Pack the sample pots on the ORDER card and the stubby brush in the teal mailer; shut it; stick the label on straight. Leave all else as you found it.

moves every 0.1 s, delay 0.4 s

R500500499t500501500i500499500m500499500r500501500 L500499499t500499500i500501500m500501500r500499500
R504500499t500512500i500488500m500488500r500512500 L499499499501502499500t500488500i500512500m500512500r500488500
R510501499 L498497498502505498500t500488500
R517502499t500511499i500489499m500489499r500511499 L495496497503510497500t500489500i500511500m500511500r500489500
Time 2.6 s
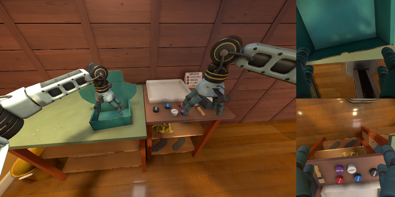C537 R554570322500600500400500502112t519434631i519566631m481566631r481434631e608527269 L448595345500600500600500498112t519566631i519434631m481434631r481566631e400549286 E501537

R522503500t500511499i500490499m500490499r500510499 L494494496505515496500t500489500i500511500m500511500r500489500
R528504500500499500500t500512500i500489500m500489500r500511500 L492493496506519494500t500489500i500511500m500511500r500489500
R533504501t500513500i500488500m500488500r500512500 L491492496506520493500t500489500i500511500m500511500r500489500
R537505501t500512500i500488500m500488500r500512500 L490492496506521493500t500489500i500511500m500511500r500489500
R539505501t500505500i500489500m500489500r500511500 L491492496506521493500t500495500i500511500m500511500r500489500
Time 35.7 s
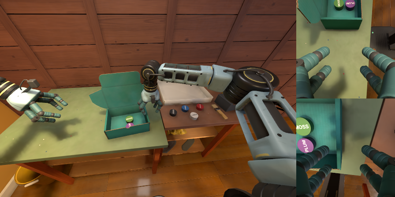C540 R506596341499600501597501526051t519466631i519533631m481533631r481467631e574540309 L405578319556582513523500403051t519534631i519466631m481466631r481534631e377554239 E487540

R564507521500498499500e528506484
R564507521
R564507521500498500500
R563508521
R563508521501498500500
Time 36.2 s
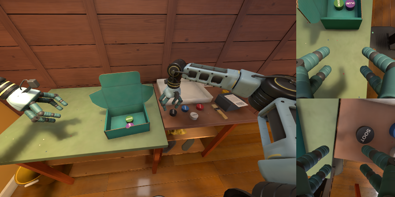C540 R534599351500600500596500528051t519466631i519533631m481533631r481467631e592543302 L405578319556582513523500403051t519534631i519466631m481466631r481534631e377554239 E487540

R563508521501498499500
R564507521
R563507521500498499500
R561507521
R556509519501498499500
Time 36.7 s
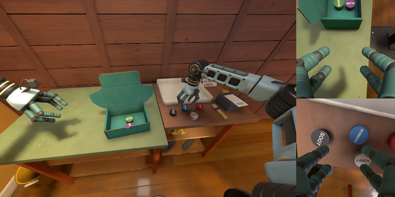C540 R564602362499600500595501531051t519466631i519533631m481533631r481467631e603547295 L405577319556582513523500403051t519534631i519466631m481466631r481534631e377554239 E487540

R540512513
R524515507
R510511503
R503506501
hold
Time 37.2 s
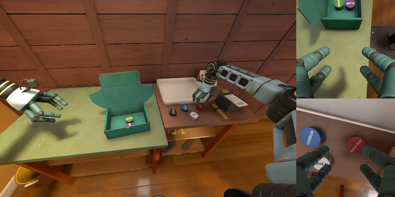C540 R589607370499600500594501533051t519466631i519533631m481533631r481467631e603550295 L405577319556582513523500403051t519534631i519466631m481466631r481534631e376554239 E487540

hold
R499499499500500500500
hold
hold
hold
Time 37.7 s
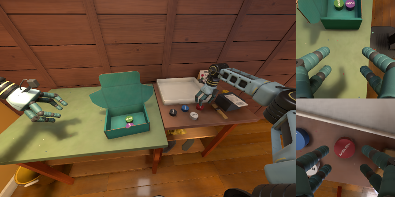C540 R592610371500600500594500534051t519466631i519533631m481533631r481467631e603551295 L405577319556582513523500403051t519534631i519466631m481466631r481534631e377554239 E487540

hold
R499499498
hold
R499499498
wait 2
R499507500e496498504
R499516501e495502505
R499524501
R500528500t500505500i500495500m500495500r500505500
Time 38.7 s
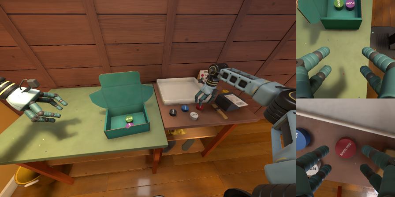C540 R592610371500600500594500534051t519466631i519533631m481533631r481467631e603551295 L405577319556582513523500403051t519534631i519466631m481466631r481534631e377554239 E487540

R500526499
R500521499i500495500m500495500
R500512499t500504500i500495500m500495500r500505500
Rt500504500i500495500m500495500
Rt500504500i500495500m500495500r500504500
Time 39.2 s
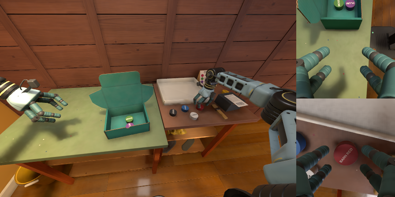C540 R591617372500600500594500534050t519467631i519533631m481533631r481467631e602552296 L405578319556582513523500403051t519534631i519466631m481466631r481534631e377554239 E487540

Rt500504500i500495500m500495500r500504500
Rt500504500i500495500m500495500r500504500
Rt500504500i500495500m500501500r500499500
Rt500501501i500495500m500501500r500499500
R500498499t500502499i500495498m500493498r500507498
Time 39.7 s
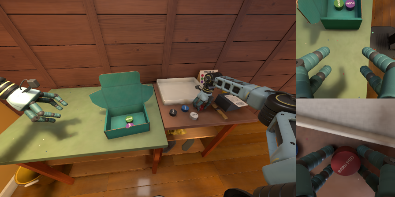C540 R591623372500600500594500534035t519474631i519525631m481525631r481474631e602554297 L405578319556582513523500403051t519534631i519466631m481466631r481534631e377554239 E487540

R500490499t500506498i500490497m500487497r500513497
R499479498t500507498i500490497m500487497r500514497
R494464496500498500500i500490497m500489497
R486455494500495500500
R470460488500490500500i500489496m500488496r500513496
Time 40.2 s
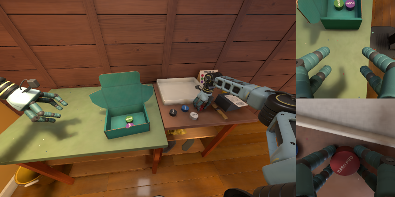C540 R591622372500600500594500534028t519477631i519521631m481524631r481474631e602554297 L405578319556582513523500403051t519534631i519466631m481466631r481534631e377554239 E487540

R454472483500486500500t500507498i500488496m500486496r500514496
R444482479499483500500t500508497i500486495m500485495r500516495
R440487478499481500500m500484495r500517495e494491504
R439489478499480500500i500486495
R439490478500480501500
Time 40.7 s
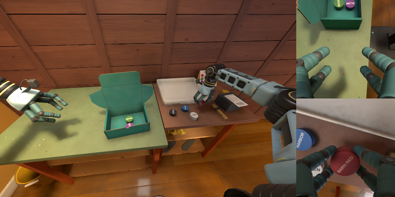C540 R587609370500600501592500539025t519479630i519520631m481522631r481476631e603550295 L405578319556582513523500403051t519534631i519466631m481466631r481534631e376554239 E487540

R439490477500480501500
R439490477499480501500
R438490477499480501500
R439490477499481501500
R439490478500481500500
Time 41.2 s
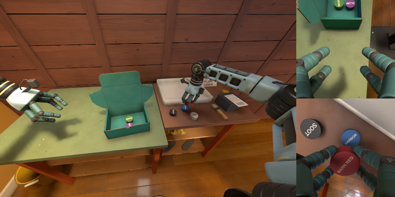C540 R562602362501600500578499563024t519479630i519519631m481522631r481477631e602546296 L405578319556582513523500403051t519534631i519466631m481466631r481534631e377554239 E487540

R439490478500481500500e468491517
R439491479500480501500t499506499i500488496m500486496r500515496e464490517
R439492480500480501500t499507498i500486495m500484495r500517495
R439494481500480501500
R438495482500481501500t500508498
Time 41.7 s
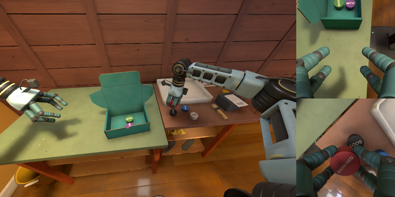C540 R532598351501600500554499584024t519479630i519519631m481522631r481477631e590543303 L405578319556582513523500403051t519534631i519466631m481466631r481534631e377554239 E487540

R438497484500481501500
R438498485500481501500
R438499486500480501500
R437499486500480501500
R437499486500480501500
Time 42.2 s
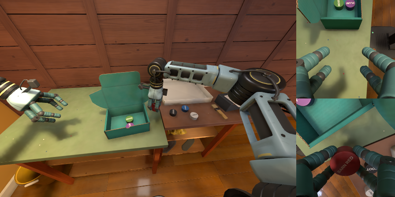C540 R508595344500600500529500596024t519479630i519519630m481522631r481477631e576541309 L405578319556582513523500403051t519534631i519466631m481466631r481534631e377554239 E487540

R438500486500481501500
R441502487501482501500
R447504488501483501500
R463510492501488501500
R480515496
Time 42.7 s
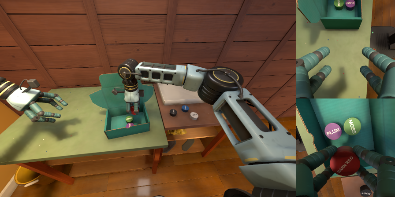C540 R480595338500600499499501600024t519479630i519519630m481522631r481477631e552541311 L405578319556582513523500403051t519534631i519466631m481466631r481534631e377554239 E487540

R494513499
Rt499506498i500489496m500487495r500514495
Rt499504499i500491497m500490497r500512496
hold
hold
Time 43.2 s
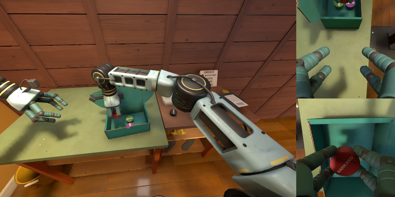C540 R459598334501600500478500598024t519479630i519519630m481522631r481477631e532544307 L405578319556582513523500403051t519534631i519466631m481466631r481534631e377554239 E487540

hold
R502499499500499500500
R503499500
hold
hold
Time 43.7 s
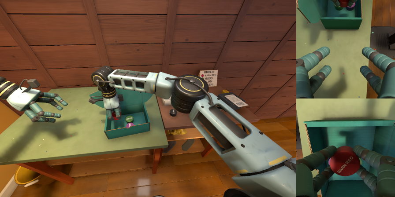C540 R459600334500600500478500598025t518479630i519519631m481522631r481476631e531545307 L405578319556582513523500403051t519534631i519466631m481466631r481534631e377554239 E487540

hold
R502509499
R502519499
R502533499500501500500
R501542499
R501542499
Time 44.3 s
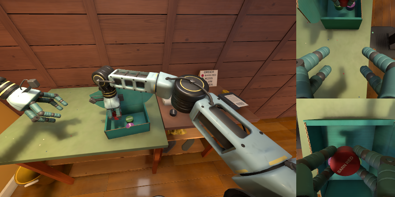C540 R459600334500600500477500597025t518479630i519519631m481522631r481476631e531546307 L405578319556582513523500403051t519534631i519466631m481466631r481534631e377554239 E487540

R501536499t500504499i500493498m500491498r500510498
R501526499t500501499i500498499m500497499r500503499
R502518499t500499500i500501500m500501500r500499500
R502510499t500497500i500503500m500503500r500497500
Rt500495500i500505500m500505500r500495500
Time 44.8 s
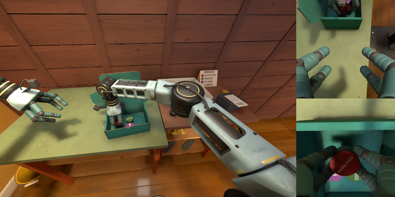C540 R459614334500600500478500597025t518479630i519519631m481522631r481476631e531552307 L405578319556582513523500403051t519534631i519466631m481466631r481534631e377554239 E487540

Rt500489501i500513500m500510500r500490500
Ri500511500m500508500
Rt500495500i500507500m500505500r500496500
Rt500499500
Rr500501500
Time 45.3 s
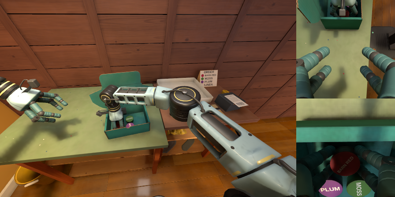C540 R459622334500600500478500598034t519474630i519524631m481527631r481472631e531556307 L405578319556582513523500403051t519534631i519466631m481466631r481534631e377554239 E487540

R501498499
R501490499e499492499 Le502500502
R501479499
R502463499
R503451499t500499500i500501500m500501500r500499500
R509444500500501500500
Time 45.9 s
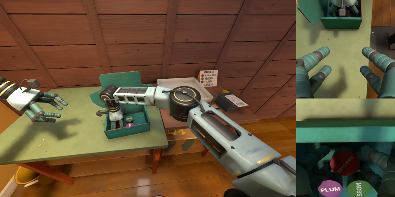C540 R459622334500600500478500598050t519467631i519533631m481533631r481466631e531556307 L405578319556582513523500403051t519534631i519466631m481466631r481534631e377554239 E487540

R519447502500503500500
R536463504500506500500m500501500
R551481507500509500500
R562493509500511500500
R566499509499512500500
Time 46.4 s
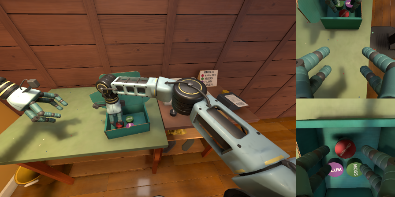C540 R460606334500600500478500598050t519467631i519533631m481533631r481466631e532547308 L405578319556582513523500403051t519534631i519466631m481466631r481534631e377554239 E487540

R566500508499512499500
R565501508499512499500
R565501509499512499500
R566502509499512499500e552500490
R566503509499513499500
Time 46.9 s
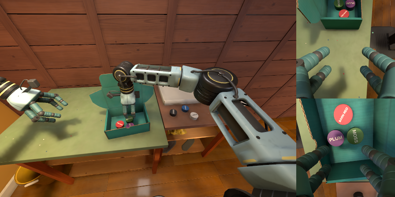C540 R480596337499600501491499600051t519466631i519533631m481534631r481466631e553541311 L405578319556582513523500403051t519534631i519466631m481466631r481534631e377554239 E487540

R566504509500513499500
R566506509500512500500
R565508508500512500500
R565510508499512499500
R565510508499512499500
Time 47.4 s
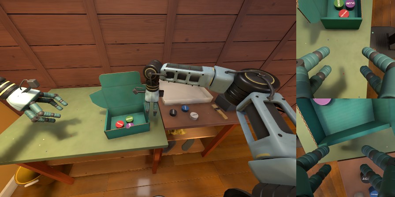C540 R511597342499600500511500599051t519466631i519533631m481534631r481466631e582542307 L405578319556582513523500403051t519534631i519466631m481466631r481534631e377554239 E487540

R564510508499512499500
R564510508500512499500
R564510508500512499500e526505476
R563510509500512499500
R561510509500512499500
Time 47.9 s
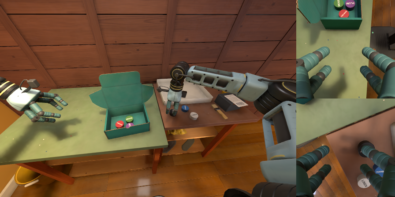C540 R536600346499600500527500596051t519466631i519533631m481534631r481466631e598545299 L405578319556582513523500403051t519534631i519466631m481466631r481534631e377554239 E487540

R555511507500510499500
R540514505500507499500
R523516502501504500500
R510512500
hold
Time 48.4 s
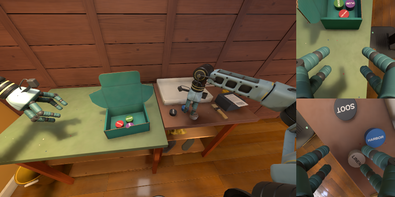C540 R563604350499600500544501590051t519466631i519533631m481534631r481466631e610548288 L405577319556582513523500403051t519534631i519466631m481466631r481534631e377554239 E487540

R500501499500500499500
hold
hold
R499507500
R498515500
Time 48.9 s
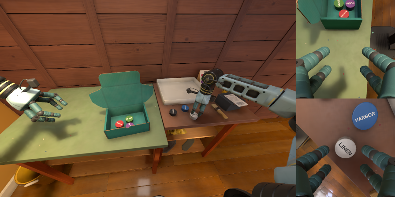C540 R574609351499600500550500586051t519466631i519533631m481534631r481466631e613551284 L405577319556582513523500403051t519534631i519466631m481466631r481534631e377554239 E487540

R498524500
R498527500t500505500i500495500m500495500r500505500
R499526500
R500521500t500505500m500495500r500505500
R500513499t500505500i500495500m500495500r500505500
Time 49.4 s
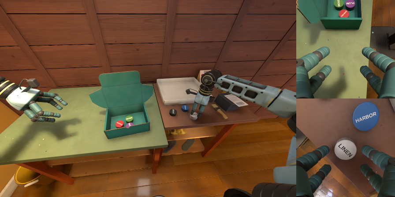C540 R574612352500600500550500587051t519466631i519533631m481534631r481466631e612551285 L405577319556582513523500403051t519534631i519466631m481466631r481534631e377554239 E487540

Rt500505500m500495500r500505500
Rt500505500i500496500m500495500r500505500
Rt500505500i500496500m500495500r500505500
Rt500505500i500496500m500495500r500505500
Rt500505500i500496500m500500499r500499500
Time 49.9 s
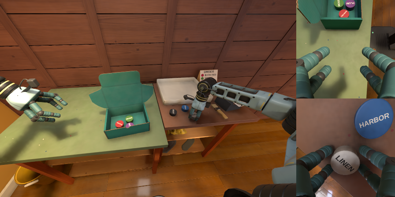C540 R573622352500600500550500586040t519472631i519528631m481528631r481471631e611553287 L405577319556582513523500403051t519534631i519466631m481466631r481534631e377554239 E487540

Rt500499500i500496500r500499500
Rt500501499i500499500m500497499r500502499
Rt500505498i500494498m500490498r500509498
Rt500510497i500489497m500486497r500514496
R499499498
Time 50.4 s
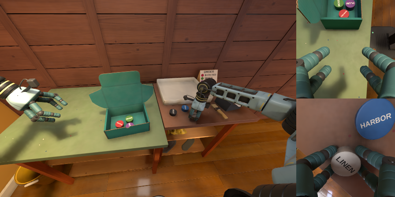C540 R573622352500600500550500587028t519479631i519523631m481525631r481475631e611553287 L405577319556582513523500403051t519534631i519466631m481466631r481534631e377554239 E487540

Rt500507498r500512497
hold
hold
R500489499
R499477499
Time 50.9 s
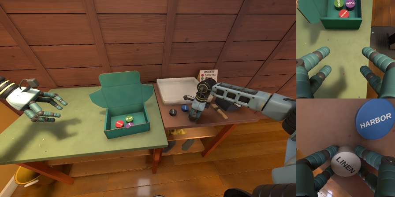C540 R573622352500600500550500587024t519481630i519521631m481524631r481477631e611553286 L405577319556582513523500403051t519534631i519466631m481466631r481534631e377554239 E487540

R492462498500498500500
R483454497500496500500e496487504
R465460495500491500500e489484512
R449471493500487500500t500508498i500488496m500485496r500514496
R438481491500485500500t500509497i500486495m500483495r500515495
